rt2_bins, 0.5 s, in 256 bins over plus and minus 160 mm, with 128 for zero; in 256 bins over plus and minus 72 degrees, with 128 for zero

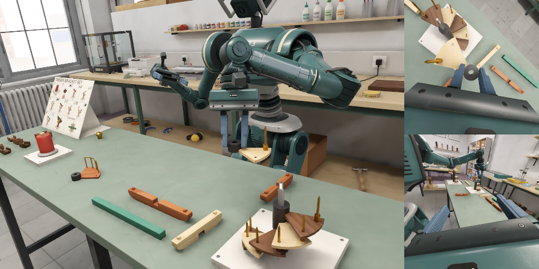R 325 -194 275, 17 98 -7, 92 -13 36, 110. L 523 422 228, 26 23 -94, 67 -74 1, 32. Base. Camera 943 924 498, -52 -78 -35, -81 58 -8

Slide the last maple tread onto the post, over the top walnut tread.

0 128 128 128 128 128 128 0 127 198 128 128 128 161 207 128 128 128
